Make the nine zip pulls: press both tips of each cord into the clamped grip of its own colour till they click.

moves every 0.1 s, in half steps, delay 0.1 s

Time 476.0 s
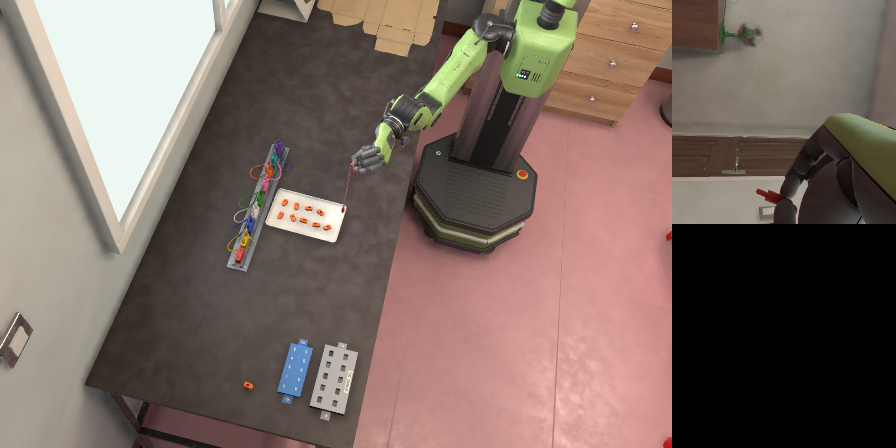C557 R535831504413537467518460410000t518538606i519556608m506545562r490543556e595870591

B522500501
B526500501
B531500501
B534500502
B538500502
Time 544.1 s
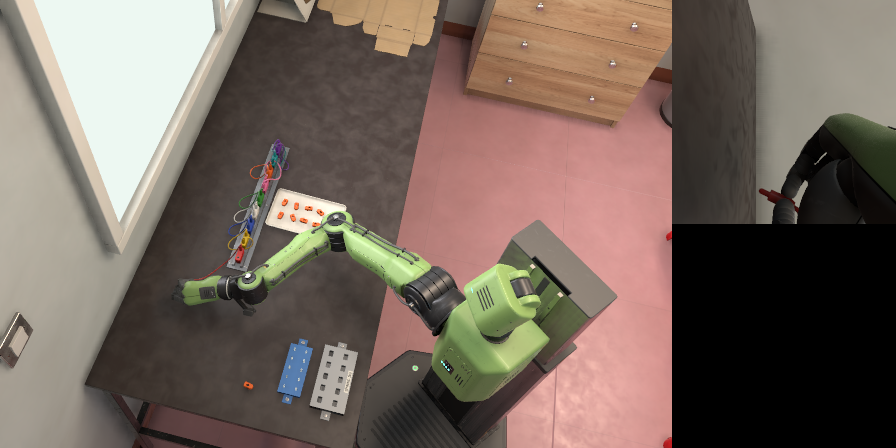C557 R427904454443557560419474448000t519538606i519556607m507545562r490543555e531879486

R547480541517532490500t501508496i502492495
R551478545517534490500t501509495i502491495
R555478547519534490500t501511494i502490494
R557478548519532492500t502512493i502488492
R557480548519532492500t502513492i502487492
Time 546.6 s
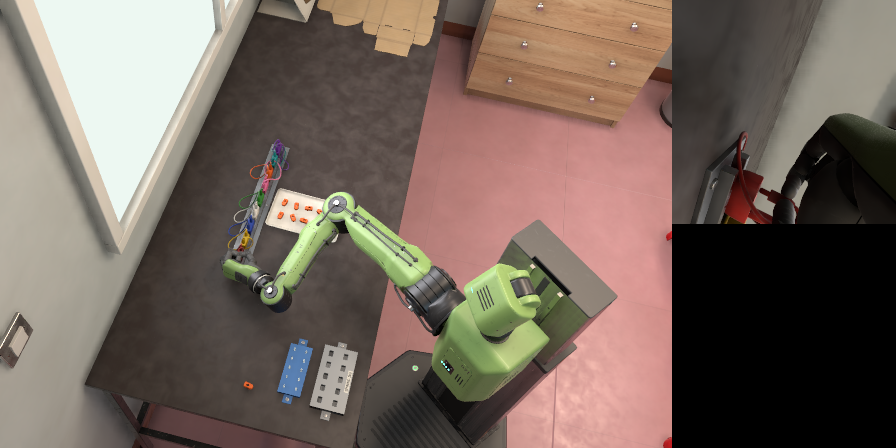C557 R461902482493527596400502492000t519538606i519556607m507545562r490543555e532865492

Rt501512494i502489493
Rt502514493i503488492
Rt502515491i502485490
Rt504516490i501482486
Rt505518488i504482486
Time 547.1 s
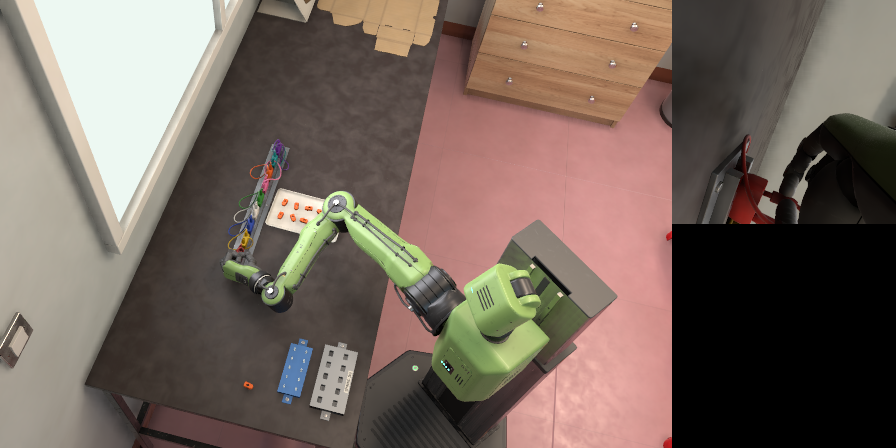C557 R461903482491527596400502491000t517539606i519556608m507545562r490543555e532864493

Rt504514492i503486490
R502502498
R504504498t504517489i504483488
R504506500t505520486i505481485
R504506502500500500500t505523484i505478482
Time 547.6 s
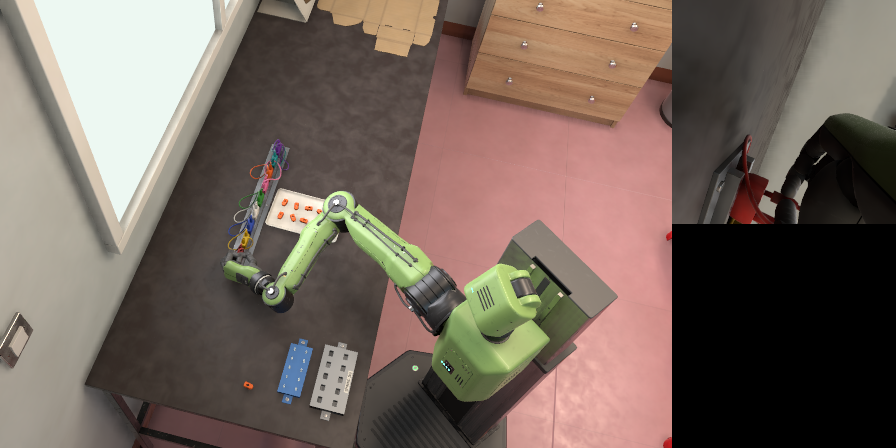C557 R461903481491528596400502490000t517539606i519556608m507545562r490543555e532864493

R504510502500498500500t505525481i506476479
R504512502t506527478i507474477
R506512501
R506514503i507474476
R506514503t506525479
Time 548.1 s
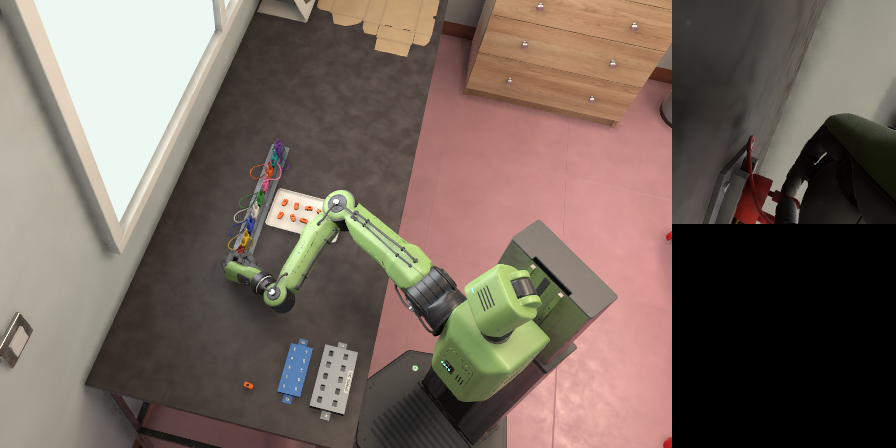C557 R462904481490528596401501489000t517541606i518558608m507545562r490543555e532863493

R506514503
R504512502500498498500
hold
R504508500500498498500
hold
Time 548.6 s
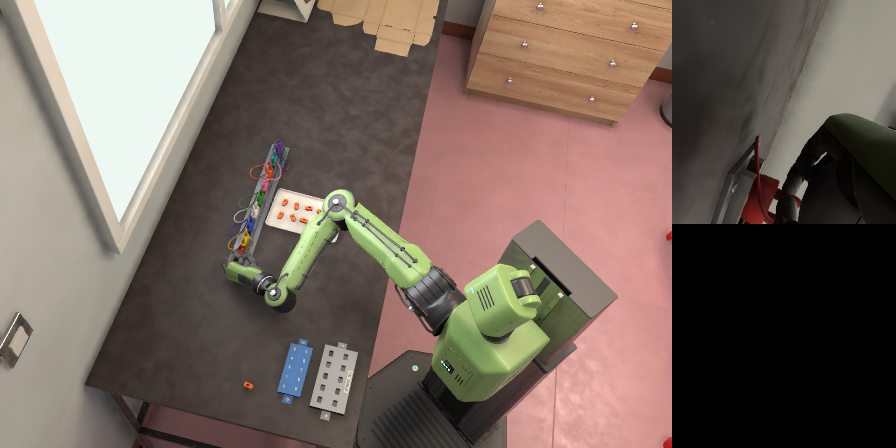C557 R462905482489528595401501489000t518542605i518559608m507545562r490543555e532862493

hold
R504504502500502498500
R504500502t505519486i506477483
R504498500502502498500t502507496i502491495
Rt500499500i500501500
Rt500498500i500502500
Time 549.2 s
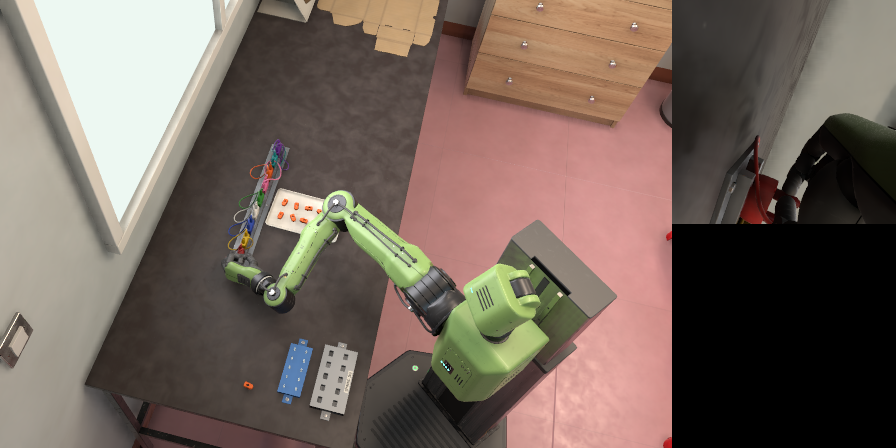C557 R462905482491528596401502490000t518541606i518558608m507545562r490543555e532863493

R502500502500500500500t499497500i499503500
Rt499495500i499504500
Rt499490501i499507500m500499505r500498504
Ri499506499m500498507r500499505
Ri500501499m500499508r500500507
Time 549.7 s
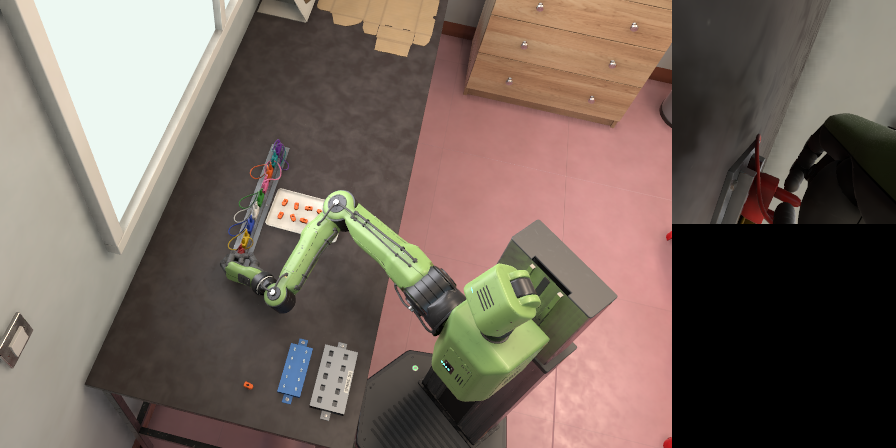C557 R462905482491528596401502490006t517534606i517566608m507544565r490542557e532863493

Ri500498500m500500506r500499506
Rm500500505r500499505
Rr500498503
Rr500499502
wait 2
R501492486500496500500
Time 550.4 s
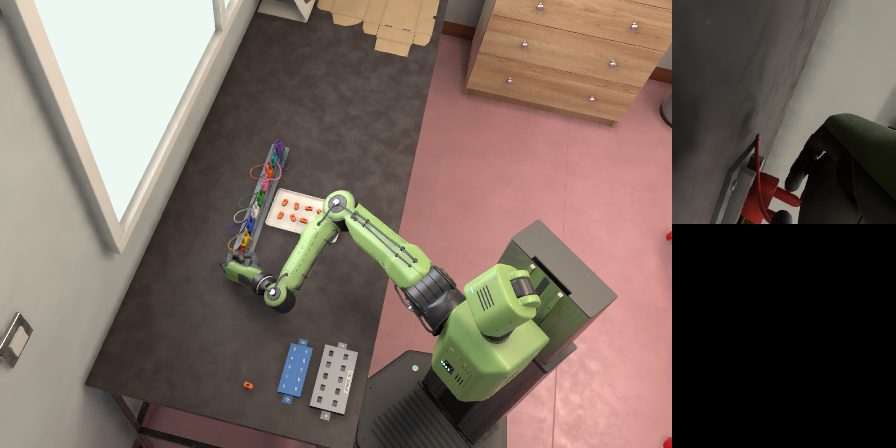C557 R462905482491528596401502490009t517530607i517565608m507543574r490540566e532863493

R501482474500492500500
R503466468
R502452466502496500500
R498436462502494504500
R496424458505490508500
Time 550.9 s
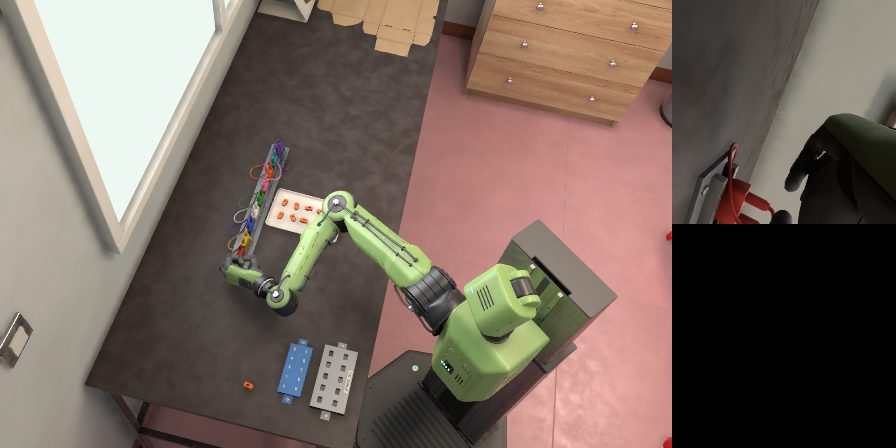C557 R462898475487527595401502486009t517530607i517565608m507543574r490540566e531863492

R495418456507486507500
R497416456509484507500t500495500i500504500
R497414456507482509500t499488500i499512499
R500412458507482511500t497482508i498520510
R502414460507482511500t498481515i498521517
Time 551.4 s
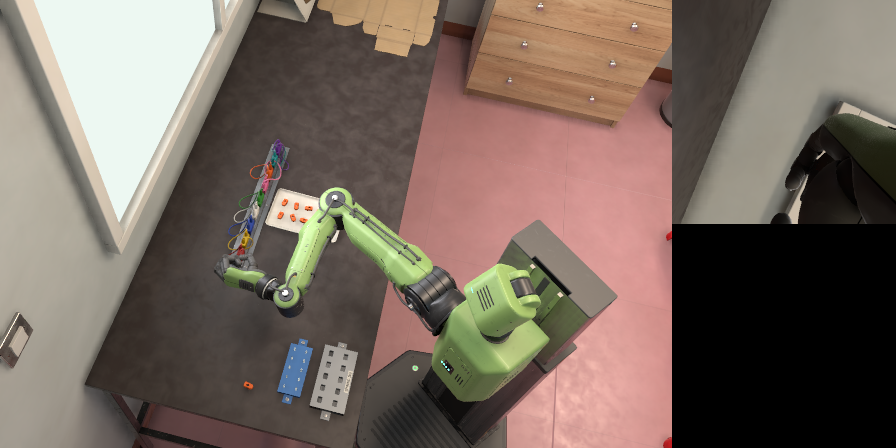C557 R461876463472521594404496472016t517525607i517569608m507543574r490540566e528857491

R502416462507482509500t499481516
R503424468507484509500t502488510i500507507
R503436472507486509500t501495504i500503502
R504448477505488508500t500498501
R502458482505490506500t500499500
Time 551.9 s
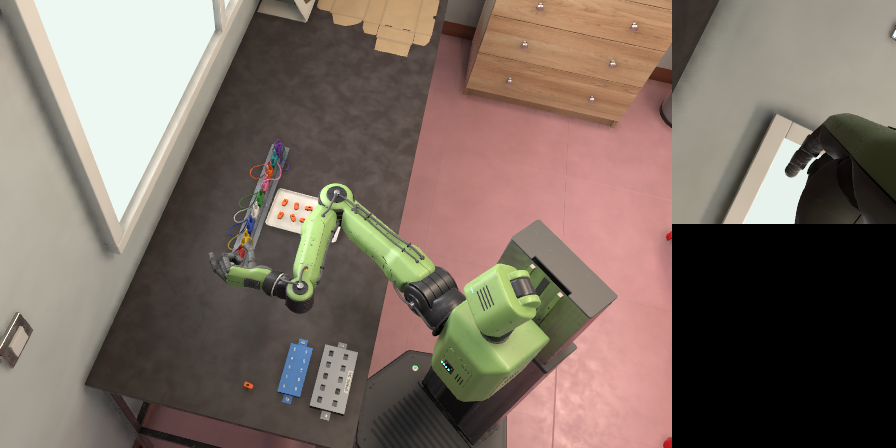C557 R461855454456512589410490457051t516501624i515592625m507543574r490540566e526852490

R501478490502494504500t499499500
hold
hold
R500500500
hold
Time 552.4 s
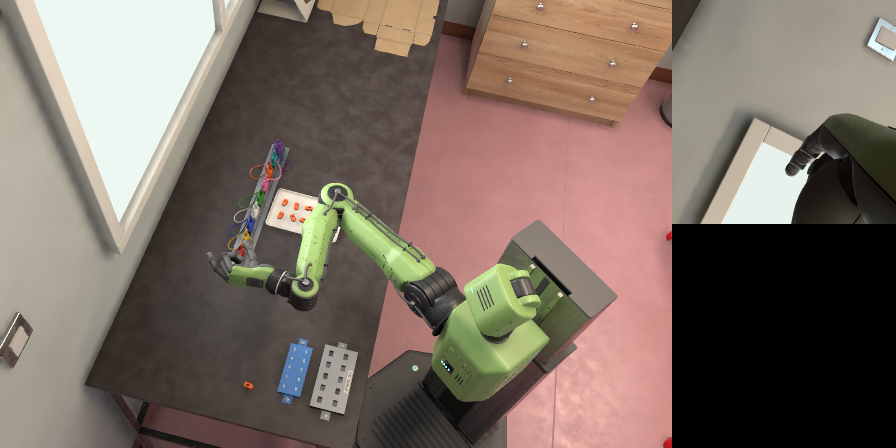C557 R461849451452510587413488453053t515501625i515593626m507543574r490540566e526852490

hold
hold
hold
hold
hold
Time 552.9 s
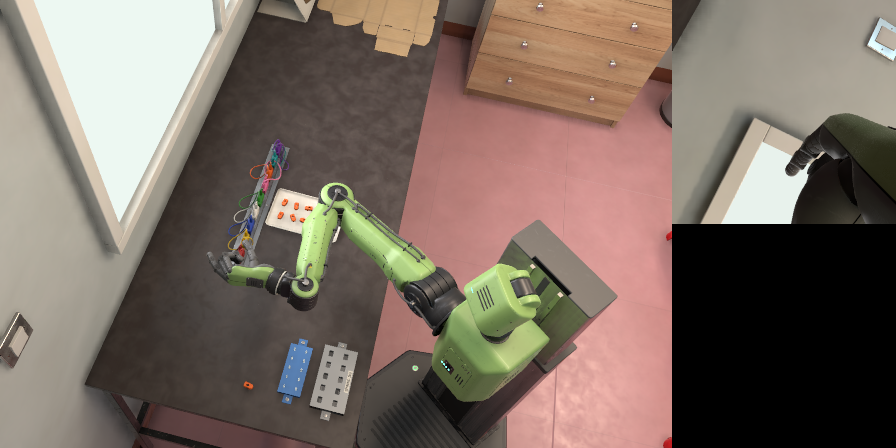C557 R461849451452510587413488453052t515501625i515593626m507543574r490540566e526851490

hold
hold
hold
hold
hold
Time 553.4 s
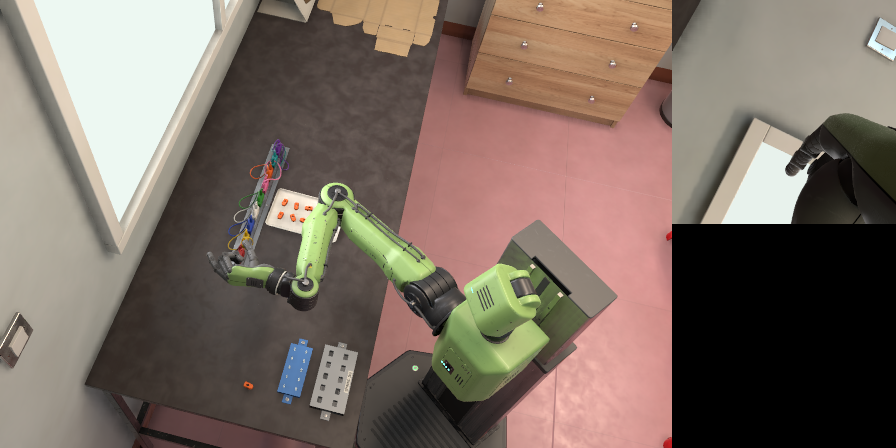C557 R461849451452510587413488453052t515501625i515593626m507543574r490540566e526851490

done
